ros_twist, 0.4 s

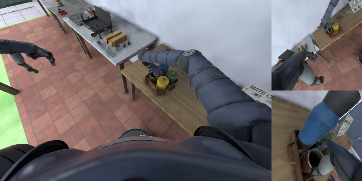R 606 -205 96, -1 0 -100, -23 -97 1, 58, tips 16 10 124, 24 82 125, 7 84 125, -10 43 56, -22 42 51. L 456 390 400, 0 -1 -100, -64 77 0, 56, tips 15 -11 125, 24 -82 125, 6 -82 125, -10 -40 66, -21 -40 59. Base. Head -5 60. Camera 117 -5 705, 50 -4 -87, -9 -100 0

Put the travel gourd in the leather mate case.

right_twist: {linear: {x: 0.001, y: 0.001, z: -0.003}, angular: {x: 0.00, y: 0.00, z: 0.00}}
right_gripper: {position: 0.057}
right_thumb: {thumb_x: -0.003, thumb_y: -0.048, thumb_z: 0.005}
right_index: {index_x: 0.004, index_y: 0.030, index_z: 0.002}
right_middle: {middle_x: 0.001, middle_y: 0.022, middle_z: 0.004}
right_ring: {ring_x: 0.000, ring_y: 0.000, ring_z: 0.000}
right_little: {little_x: 0.000, little_y: 0.000, little_z: 0.000}
left_twist: {linear: {x: 0.000, y: 0.000, z: 0.000}, angular: {x: 0.00, y: 0.00, z: 0.00}}
left_gripper: {position: 0.056}
left_thumb: {thumb_x: 0.000, thumb_y: 0.000, thumb_z: 0.000}
left_index: {index_x: 0.000, index_y: 0.000, index_z: 0.000}
left_middle: {middle_x: 0.000, middle_y: 0.000, middle_z: 0.000}
left_ring: {ring_x: 0.000, ring_y: 0.000, ring_z: 0.000}
left_little: {little_x: 0.000, little_y: 0.000, little_z: 0.000}
cmd_vel: {linear: {x: 0.000, y: 0.000}, angular: {z: 0.000}}
head: {pan: 0.00, tilt: 0.00}
